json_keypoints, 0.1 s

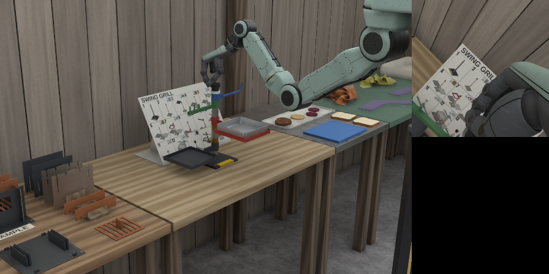R 803 -72 340, 4 1 -100, 99 12 4, 0, tips 36 57 140, 31 65 149, 6 71 149, -13 52 67. Base. Camera -568 1682 887, 59 -74 -33, -78 -62 0
{"arm": {"points": [798.0, -73.9, 459.6, 793.1, -73.6, 339.3, 813.0, -71.1, 340.1], "thumb": [36.0, 56.6, 140.2], "index": [31.2, 65.0, 148.7], "middle": [6.3, 71.4, 149.4], "ring": [-13.4, 51.6, 67.1]}, "base": [0.0, 0.0, 0.000]}

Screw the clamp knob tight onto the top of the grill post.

{"arm": {"points": [793.7, -83.0, 459.0, 787.9, -83.4, 338.7, 807.8, -81.1, 339.4], "thumb": [25.0, 57.5, 141.2], "index": [28.2, 56.0, 144.7], "middle": [6.3, 59.4, 143.4], "ring": [-13.4, 50.6, 69.1]}, "base": [-0.2, 0.0, -0.001]}
